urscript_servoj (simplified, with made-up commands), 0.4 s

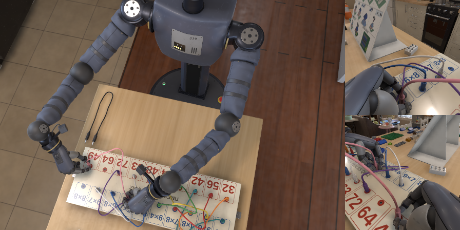R joints 61 29 -23 57 79 -85 -6, 668 -225 57, -26 53 -81, 90 44 0, 3, tips 16 34 124, 16 60 126, 7 45 63, -10 43 56, -22 42 51. L joints 70 5 -44 48 64 -59 25, 732 -40 51, -13 -57 -81, -97 22 0, 0, tips 16 -36 124, 16 -59 125, 6 -43 73, -10 -40 62, -21 -40 57. Torso joints 646. Base. Camera 842 188 1291, -35 -13 -93, -30 95 -1
right: servoj([1.0600, 0.5022, -0.3928, 0.9913, 1.3820, -1.4829, -0.1036])
right: rq_move(247)
right: set_thumb([0.016, 0.034, 0.124])
right: set_index([0.016, 0.060, 0.126])
right: set_middle([0.007, 0.045, 0.063])
right: set_ring([-0.010, 0.043, 0.056])
right: set_little([-0.022, 0.042, 0.051])
left: servoj([1.2197, 0.0838, -0.7717, 0.8369, 1.1176, -1.0330, 0.4339])
left: rq_move(254)
left: set_thumb([0.016, -0.036, 0.124])
left: set_index([0.016, -0.059, 0.125])
left: set_middle([0.006, -0.043, 0.073])
left: set_ring([-0.010, -0.040, 0.062])
left: set_little([-0.021, -0.040, 0.057])
set_torso([0.646])
set_base([0.000, 0.000, 0.0000])

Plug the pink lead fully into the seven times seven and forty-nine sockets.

right: servoj([1.0644, 0.5045, -0.3916, 0.9987, 1.3831, -1.4887, -0.0949])
right: rq_move(239)
right: set_thumb([0.016, 0.032, 0.124])
right: set_index([0.016, 0.062, 0.125])
right: set_middle([0.006, 0.043, 0.069])
right: set_ring([-0.010, 0.041, 0.060])
right: set_little([-0.021, 0.040, 0.054])
left: servoj([1.2242, 0.0988, -0.7652, 0.8580, 1.1111, -1.0411, 0.4593])
left: rq_move(233)
left: set_thumb([0.015, -0.030, 0.124])
left: set_index([0.015, -0.064, 0.125])
left: set_middle([0.006, -0.043, 0.074])
left: set_ring([-0.010, -0.040, 0.068])
left: set_little([-0.021, -0.039, 0.061])
set_base([0.000, 0.000, -0.0003])
